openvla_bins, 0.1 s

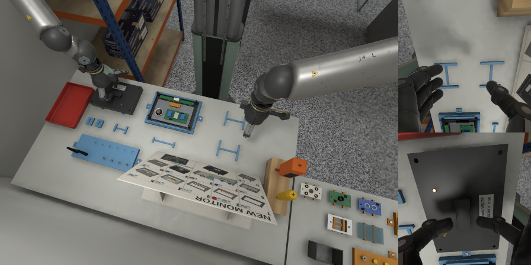R -372 -179 856, 2 35 94, 27 -90 33, 32, tips 0 -26 129, 23 102 130, 0 24 131, -23 103 129. L 183 -32 711, 3 34 94, -37 88 -31, 69, tips 0 44 145, 23 -43 147, 0 -43 147, -23 -43 147. Base. Camera 789, -2 -35 -94

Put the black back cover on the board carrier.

128 130 131 128 128 128 66 128 128 128 128 128 128 128 128 128 128 128 128 128 128 128 128 128 128 140 128 128 128 128 128 128 128 128 128 128 128 128 128 128 128
